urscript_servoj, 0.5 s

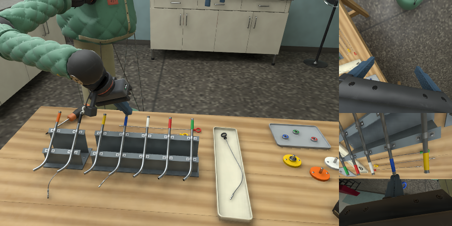R joints 72 66 -68 72 113 -84 -116, 846 -613 132, 9 54 -84, -86 -39 -34, 0. L joints 106 18 -88 84 -76 98 -113, 813 -66 384, 0 0 -100, 0 100 0, 110. Torso joints 639. Camera 1365 -1078 568, -51 67 -54, 79 62 2
servoj([1.2531, 1.1488, -1.1898, 1.2543, 1.9735, -1.4670, -2.0245]) # right
rq_move(255) # right
servoj([1.8566, 0.3226, -1.5378, 1.4667, -1.3193, 1.7143, -1.9747]) # left
rq_move(0) # left
set_torso([0.639])

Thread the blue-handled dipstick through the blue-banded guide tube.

servoj([1.2528, 1.1482, -1.1898, 1.2527, 1.9735, -1.4677, -2.0250]) # right
rq_move(176) # right
servoj([1.8563, 0.3220, -1.5379, 1.4657, -1.3192, 1.7144, -1.9752]) # left
